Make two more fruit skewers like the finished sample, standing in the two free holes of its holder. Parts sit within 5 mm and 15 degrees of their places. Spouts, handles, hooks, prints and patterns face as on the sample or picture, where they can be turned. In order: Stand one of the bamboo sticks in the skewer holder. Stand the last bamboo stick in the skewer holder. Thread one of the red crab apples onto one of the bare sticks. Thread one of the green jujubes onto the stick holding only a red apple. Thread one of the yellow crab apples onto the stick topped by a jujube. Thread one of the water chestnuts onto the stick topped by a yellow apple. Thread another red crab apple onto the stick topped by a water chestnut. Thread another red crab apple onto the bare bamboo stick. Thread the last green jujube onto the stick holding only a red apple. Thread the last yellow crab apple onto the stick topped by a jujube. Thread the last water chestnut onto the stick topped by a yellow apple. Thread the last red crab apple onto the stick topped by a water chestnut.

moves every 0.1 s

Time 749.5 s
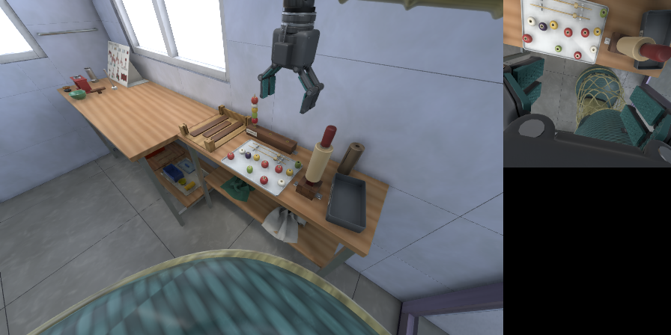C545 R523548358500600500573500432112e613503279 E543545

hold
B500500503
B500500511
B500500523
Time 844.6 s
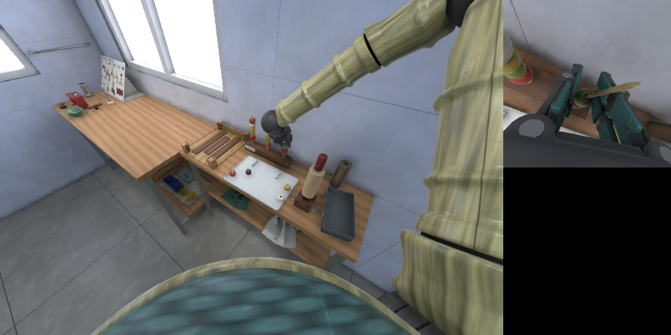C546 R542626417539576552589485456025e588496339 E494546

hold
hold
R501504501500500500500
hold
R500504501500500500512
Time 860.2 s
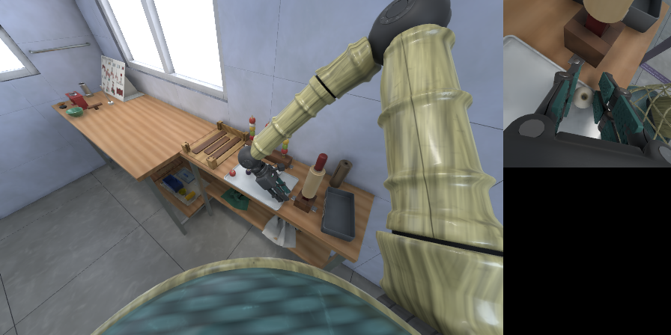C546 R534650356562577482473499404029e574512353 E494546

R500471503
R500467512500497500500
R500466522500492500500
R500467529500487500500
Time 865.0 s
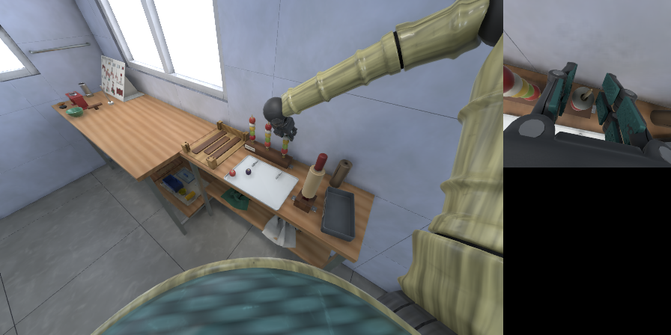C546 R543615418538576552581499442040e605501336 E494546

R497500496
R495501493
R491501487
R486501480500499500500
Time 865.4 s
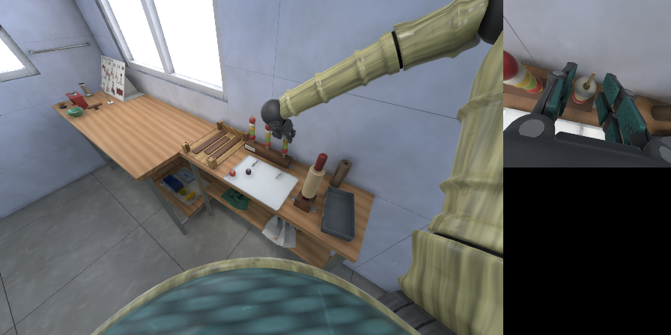C546 R540615413538576552581500442040e604501336 E494546

R480502475500498500500
R476503472499495500500
R472506474499490500500
R468510479500485500500e492502505
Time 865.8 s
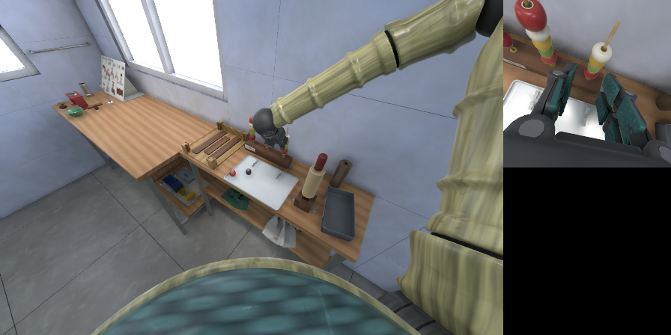C546 R529617402532576556587499451040e599498336 E494546

R465514485500482500500e491506509
R464516490500481500500e489507511
R463517492500481500500e488508512
R463517492500480500500e488509512
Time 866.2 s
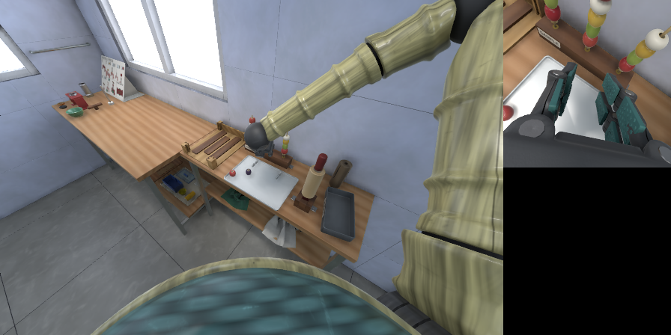C546 R513624397515576563598499478040e594501341 E494546

R463517492500480501500e489509511
R463516492499481501500e489511512
R462516491499481500500e488512512
R463517492500480500500
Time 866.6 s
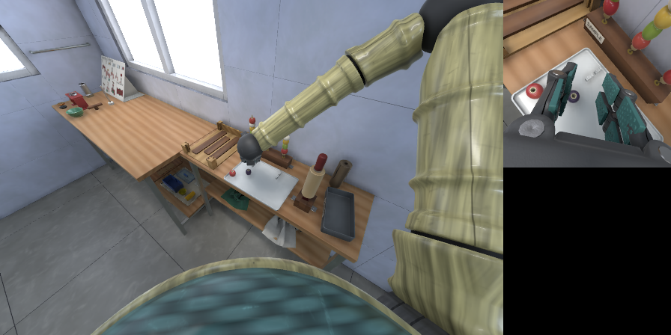C546 R497631394497577564600498507040e588505346 E494546

R465516492500480501500
R467514492500481501500
R471512493500481500500
R475511495500480500500e500512507
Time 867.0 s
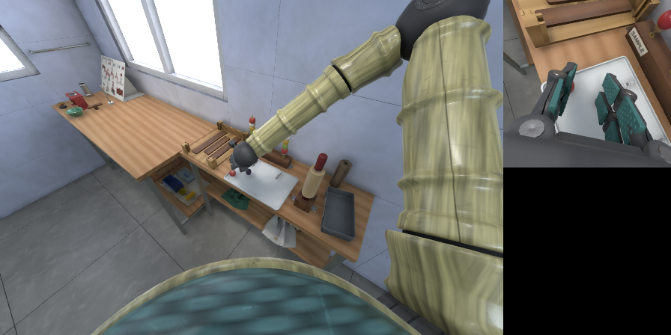C546 R485637390481577561595498531040e583509350 E494546

R481508496500480501500
R486506497500482501500
R491504498500487501500
R495502499500492500500
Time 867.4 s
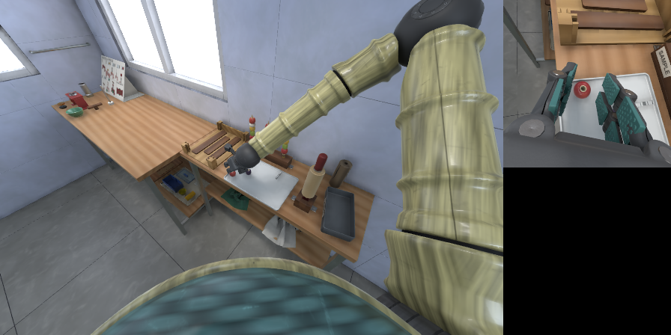C546 R478640389465577554583499555040e585512351 E494546

hold
hold
hold
hold
R500503502
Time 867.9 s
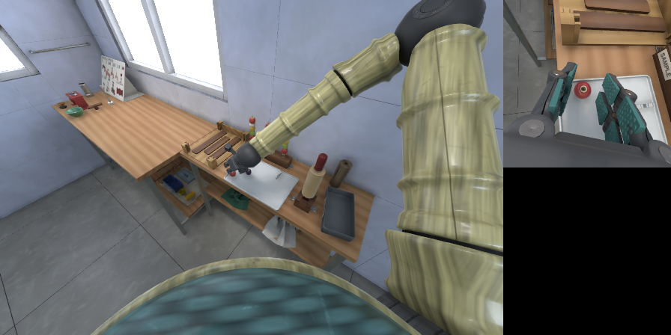C546 R478640389464577554582499557040e585512351 E494546

R499507503
R497514505500500501500
R496519507
R496520507e497520511
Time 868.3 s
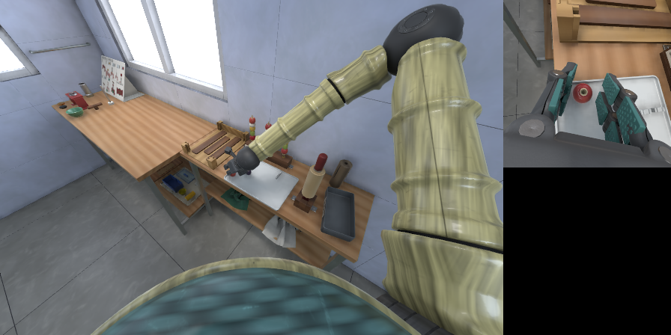C546 R477647391464576553582499557040e584518354 E494546

R496516506e497516509
R497511503e498512506
R498505502e499506503
Re500502501
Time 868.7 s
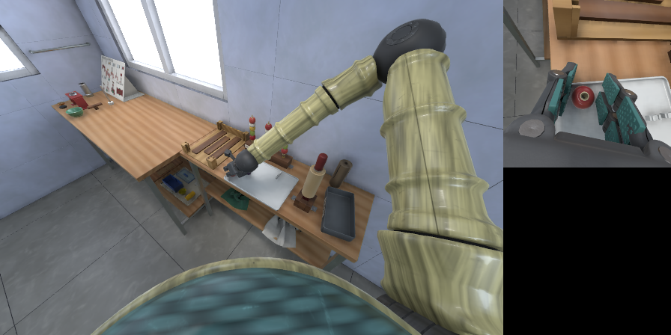C546 R475651393464576553582500557040e583523357 E494546

R499500500
R499500499500500500487
hold
hold
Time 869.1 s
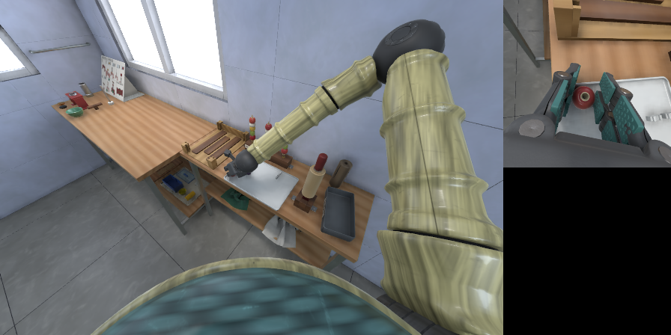C546 R475651393464576553582500557031e582523357 E494546

hold
R501499500
R501495500
R500488500
R501477500
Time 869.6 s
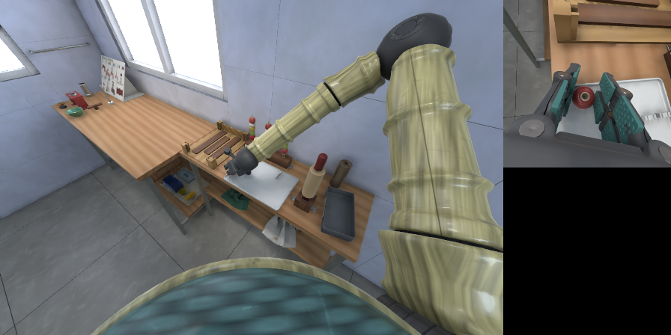C546 R476647393464576553582500557031e583520356 E494546

R505469501e505471484
R516466503499504500500e513469480
R528466506499508500500e518469476
R533467508500513500500e517471476
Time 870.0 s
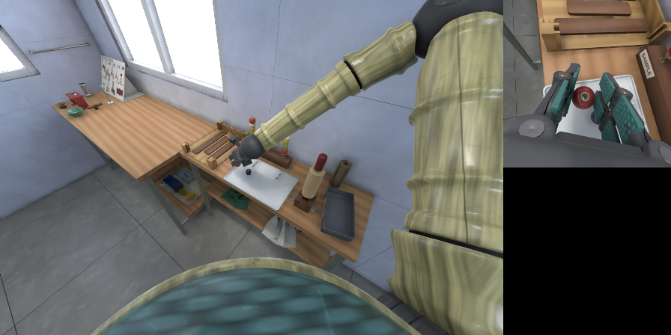C546 R484633395468576556587500550031e588508347 E494546

R535469508500517499500e514473477
R536471509500519499500
R538471509500520499500
R538470509500520499500
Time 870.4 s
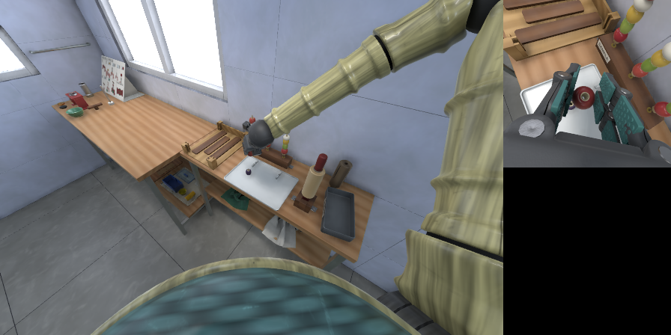C546 R500620399485577562597500524031e594497337 E494546

R537470508500520499500e510479477
R537470508500520500500
R538471509500519500500
R537470509500519499500
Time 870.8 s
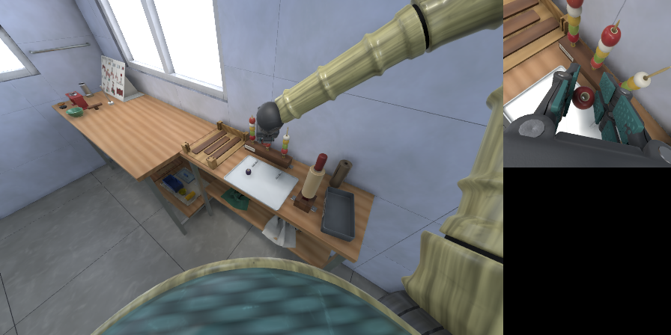C546 R517607403503577564600500496031e600488327 E494546

R537470509500520499500
R537472511500520499500
R537475515499520499500
R533481520500520499500e500496495
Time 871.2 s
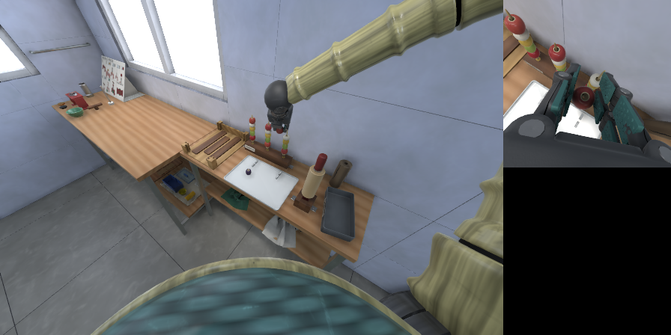C546 R533595408521577560594500467031e603482319 E494546

R528487523500520499500e495500503
R522493522500518499500e488501508
R516497519500516499500
R510499513500511499500
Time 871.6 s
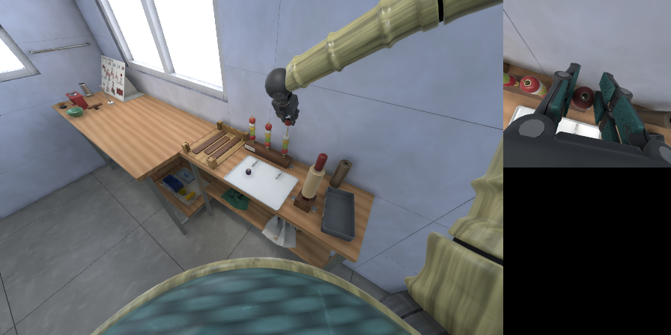C546 R541592416535577553584499446031e599483321 E494546

R506499508500505500500
R503499504501502500500
R500499501
hold
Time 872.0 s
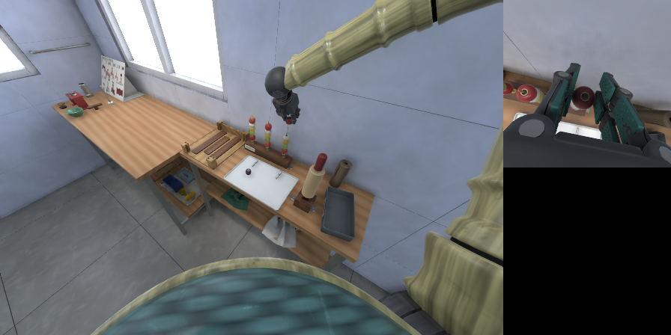C546 R543592418538577552581500442031e598483322 E494546

hold
R499502500500499500504
R499505500
R500508499
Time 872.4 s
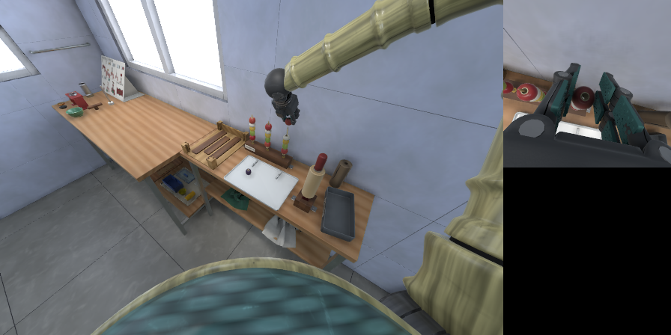C546 R543594419537577552582500442031e598483323 E494546

R499510499499500499500
R499512499
R500514500
R501517498
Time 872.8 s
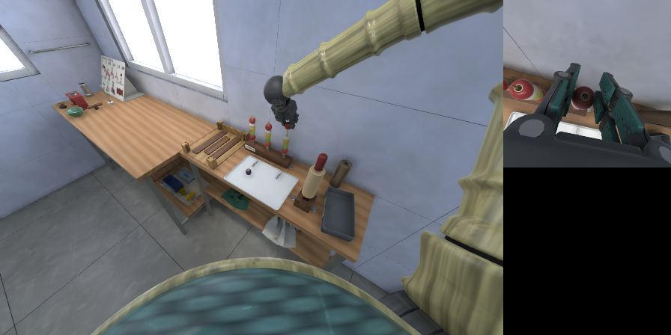C546 R543599418538577552582498442031e596485325 E494546

R501520496
R502521495
R502519495
R501514495
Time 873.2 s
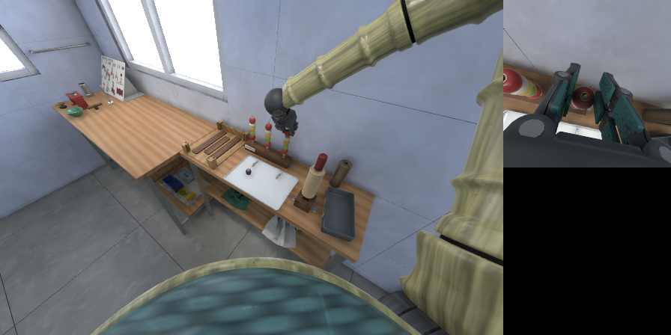C546 R543608416538577552582498442031e596488328 E494546

R500509497
R500504498
hold
R501504500
hold
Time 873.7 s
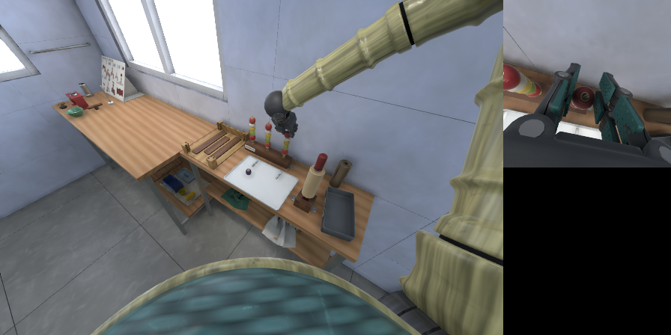C546 R543608416538576552582499442031e596488329 E494546

hold
R500503500
R500502500
R500501500
R500501500500500500511
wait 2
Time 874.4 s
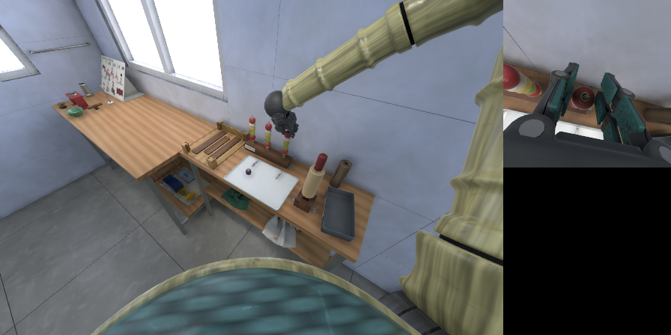C546 R543609415538577552582499442041e595488329 E494546

R500499500
R499498499
R496497495
R493495490
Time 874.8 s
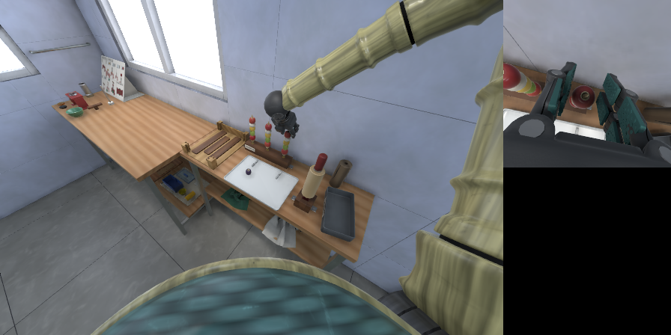C546 R543608415538577552582499442042e595488328 E494546

R487488482
R482481475500500500540
R480474474500500500540
R482470476500500500540
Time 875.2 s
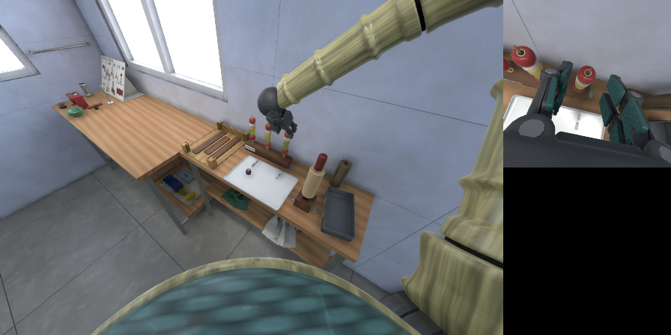C546 R536601405538576552582499442063e593482323 E494546

R485466480499500500540
R488465483499501500530
R490468486
R491475489500500500500
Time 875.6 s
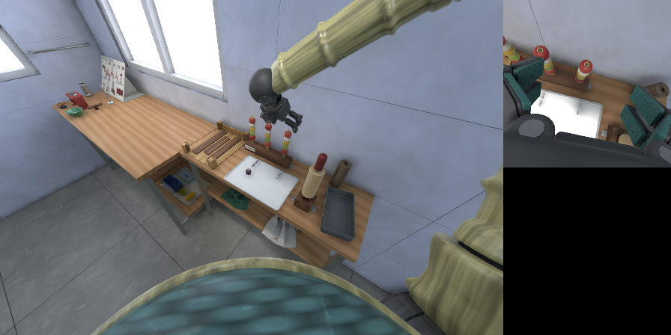C546 R531586398538577552581499442112e593474314 E494546

R493483493
R496490496
R499495498
hold
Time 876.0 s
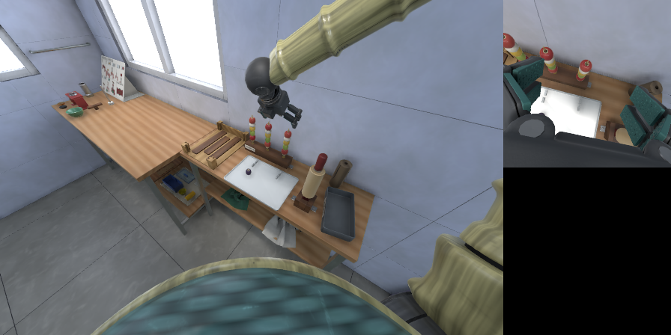C546 R529581395538577552582499442112e593472310 E494546

hold
hold
R496504504500500500460
R491509510500500500460
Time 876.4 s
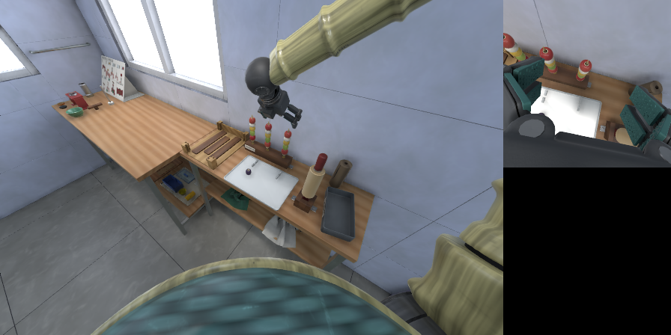C546 R528581396538577552582499442108e592472311 E494546

R484518519500500500460
R478525526500500500460
R475529530500500500476
R475530531
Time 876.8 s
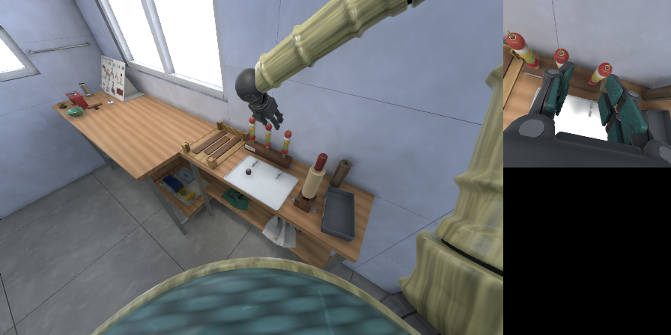C546 R520591406538577551581499442046e581478323 E494546

R479530532
R486529533
R498525532
R510520529
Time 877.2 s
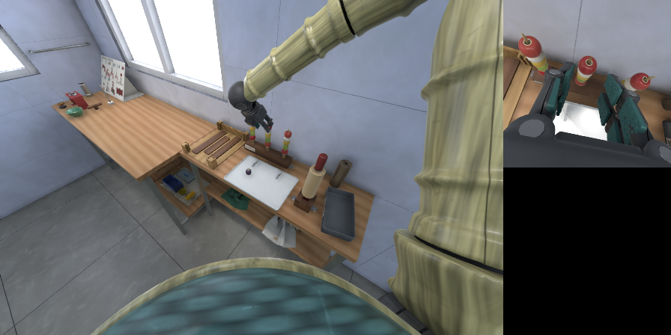C546 R514604420538577551581498442046e572487335 E494546

R516513525
R516507521501500500500
R512503516
R507501510
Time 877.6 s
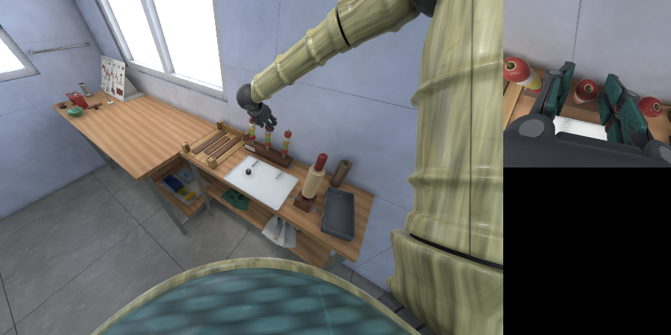C546 R520608429538577552581499442046e574492339 E494546

R504499505
R503499501
hold
R500500499500500500481
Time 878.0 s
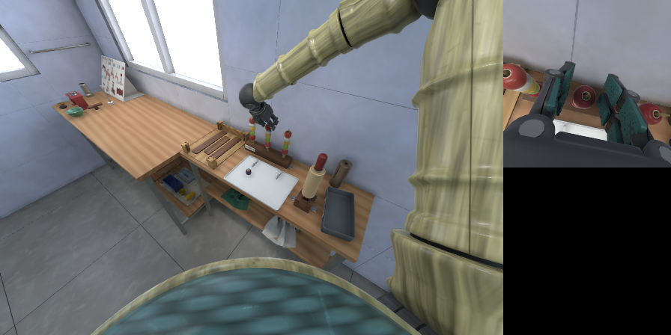C546 R521608431538577552581499442046e575493340 E494546

hold
hold
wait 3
R500499500
R500498500
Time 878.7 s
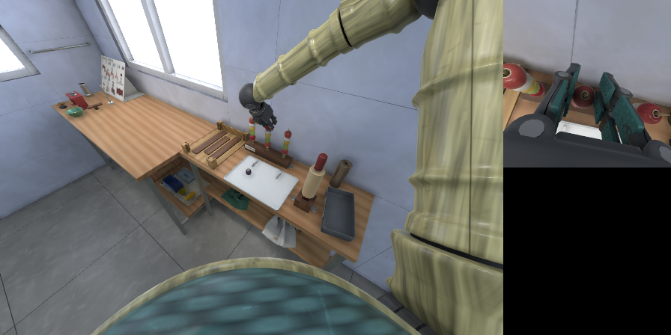C546 R521608431538577552581499442031e575493340 E494546

R502498499500500501500
R503498498500500502500
R503498498
R502499499500500501500
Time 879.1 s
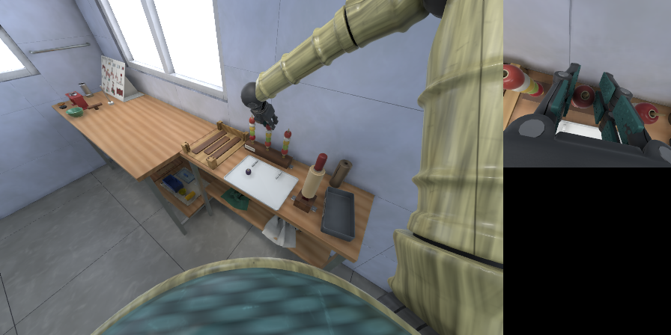C546 R523607430537577552581501442031e577492339 E494546

hold
R500501500
R500502499
R501502499500500500511
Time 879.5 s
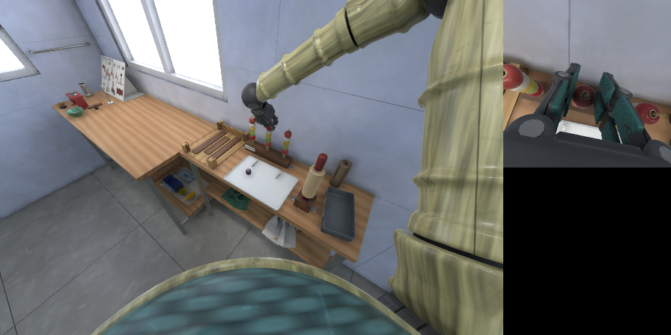C546 R523608430536578552581501442031e578492339 E494546

hold
R500500500
hold
R499500499
R496498495
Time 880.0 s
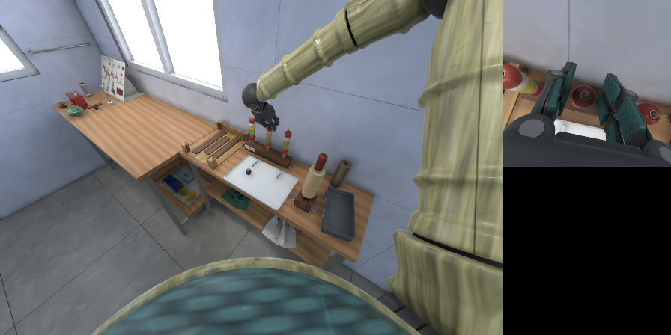C546 R523608430536578552581501442042e578493339 E494546

R493494490
R487488482
R482482475500500500540
R480474474500500500540
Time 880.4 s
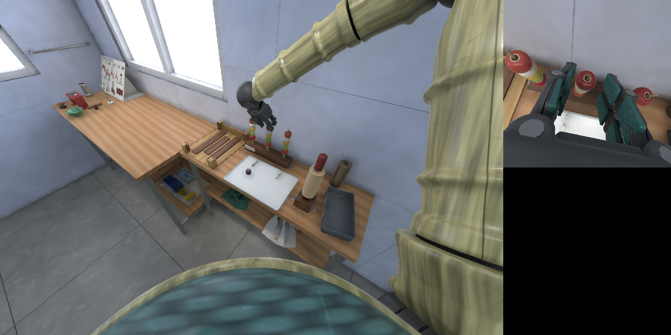C546 R518604423536577552581501442042e576488335 E494546

R482469476500500500540
R485466480499500500540
R488466483499500500540
R490469486500500500540
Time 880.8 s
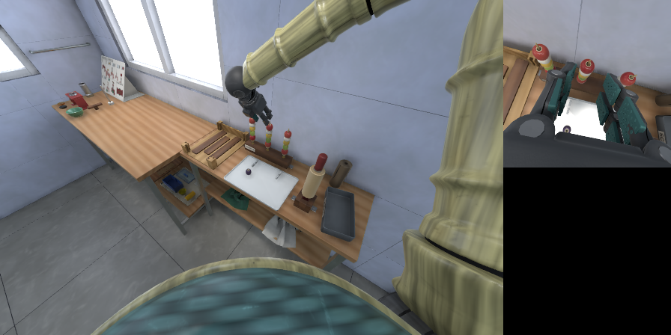C546 R511590414536578552582501442044e575480327 E494546

R491474489500500500540
R494482493500501500540
R496489496500500500531
R498496498
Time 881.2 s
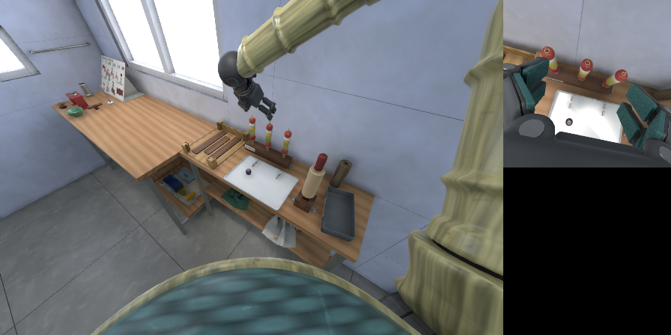C546 R508581410536577552581501442110e576477323 E494546

hold
hold
hold
hold
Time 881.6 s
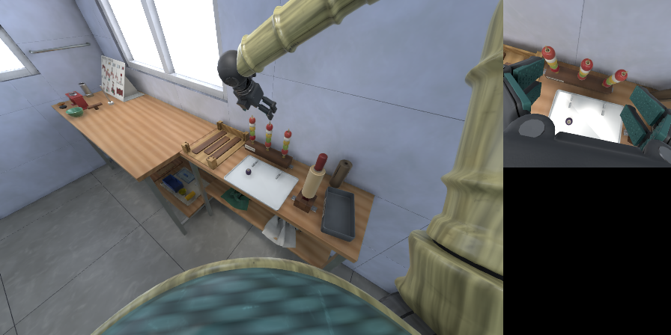C546 R508581410536578552582501442112e576476323 E494546

hold
hold
hold
hold
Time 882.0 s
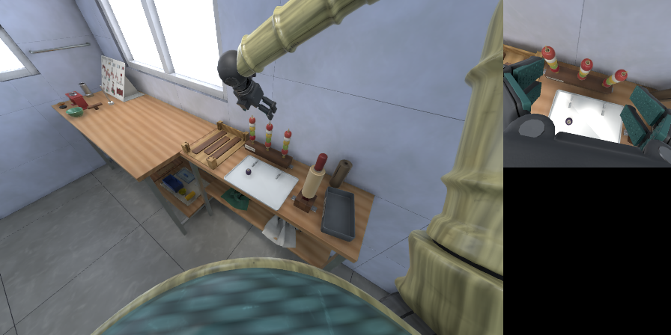C546 R508581410536578552582501442112e575476323 E494546

done
